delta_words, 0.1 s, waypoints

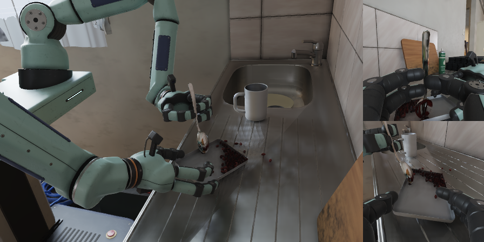R -16 430 579, 67 43 61, 65 8 -76, 86, tips 0 -60 176, 15 32 177, -15 65 178. L 3 344 677, 42 -14 -90, -91 -5 -41, 0, tips 0 12 159, 15 -7 160, -15 -7 160. Camera 469, -5 47 88, 99 11 0

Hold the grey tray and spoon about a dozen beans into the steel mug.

R near 1 tipaway 0 close 16t500523499i500500500m500466498 L left 3 up 1 away 5 tipaway 0 open 1t500496497i500503499m500503498
